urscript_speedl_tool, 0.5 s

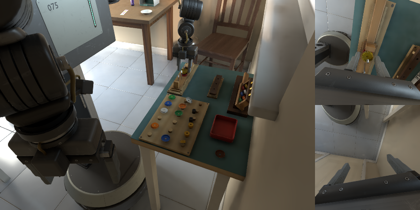R -149 316 178, 0 100 0, 100 0 -1, 110. L 108 539 876, 0 100 0, 91 0 -41, 43. Camera 588, -3 66 75, 100 5 0

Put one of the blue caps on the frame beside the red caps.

speedl(in_tool([0.000, 0.000, 0.000, 0.00, 0.00, 0.00]), a=5) # right
rq_move(0) # right
speedl(in_tool([-0.072, 0.001, -0.077, 0.00, 0.00, 0.00]), a=5) # left
rq_move(154) # left
